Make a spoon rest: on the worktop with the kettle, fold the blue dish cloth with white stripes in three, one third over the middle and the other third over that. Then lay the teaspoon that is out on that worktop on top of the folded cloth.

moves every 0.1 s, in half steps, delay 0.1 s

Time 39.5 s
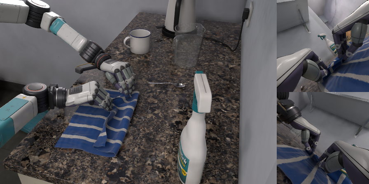C536 R476636421571569513568428512000t515543623i521555621m503549624r487548620l472550606e400606334 L490635436549571449451571551000t516458623i522446621m504449623r488452620l472450606e395599521

Le506486502
L501496503
R501500496 Le510480502
R501500496 Le513478501
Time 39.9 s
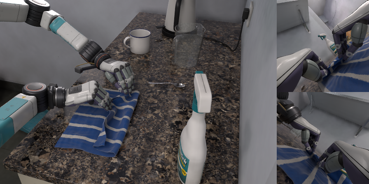C536 R476636421571569513568428512000t515543623i521555621m503549624r487548620l472550606e400606334 L490635436549571449451571551000t516458623i522446621m504449623r488452620l472450606e395597522

Le511478500
R500498496 Le508478501
Le511476500
L502498501e511474500
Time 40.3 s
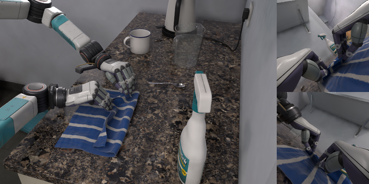C536 R476636421571569513568428512000t515543623i521555621m503549624r487548620l472550606e400606334 L490635436549571449451571551000t516458623i522446621m504449623r488452620l472450606e397593522

L501496503e511474500
Le511470500
Le514470497
Le515470495
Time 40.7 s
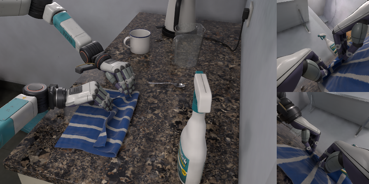C536 R476636421571569513568428512000t515543623i521555621m503549624r487548620l472550606e400606334 L490635436549571449451571551000t516458623i522446621m504449623r488452620l472450606e400587521

Le515468493
R499500497499500502500t502518491i499491497m501495497r500501500l500501500 L501498503502500501500t501482492i498509497m500505498r500499500l500499500
R495500496499500508500t501505496i500499500m500504499r500509501l499508502 L499500504505500504500t500496496i499498500m500494500r499491501l498492502
R494500493496500516500t500490499i500509502m500514500r499516501l499515502 L496502505510500508500t500513499i499485502m500479502r499481501l499482502
